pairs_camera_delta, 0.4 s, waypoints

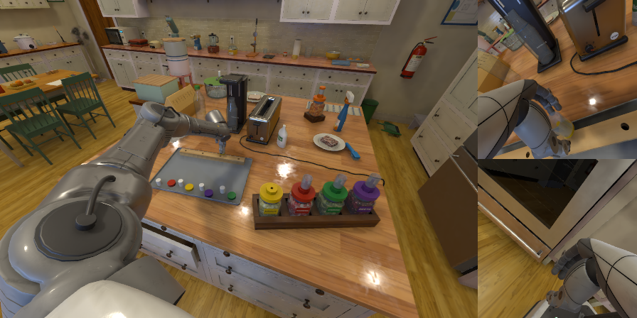R 220 1075 478, 0 76 65, -23 63 -74, 30, tips 15 28 134, 25 74 135, 6 74 135, -11 74 131. L -92 -61 1032, -2 84 55, -1 55 -84, 55, tips 13 -15 134, 25 -86 135, 6 -86 135, -11 -43 71. Base. Head 35 40. Camera 1601, 0 -76 -65

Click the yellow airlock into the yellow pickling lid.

R: position x=+0 y=+0 z=+0 grip=-1 thumb thumb_x=+0 thumb_y=+0 thumb_z=+0 index index_x=+0 index_y=+0 index_z=+0 | L: position x=+0 y=+0 z=+0 grip=-13 thumb thumb_x=+2 thumb_y=-7 thumb_z=+0 index index_x=+0 index_y=+8 index_z=+0 middle middle_x=+0 middle_y=+7 middle_z=+0 ring ring_x=+0 ring_y=+0 ring_z=+0 | base forward=+0 left=+0 turn_left=+0.0
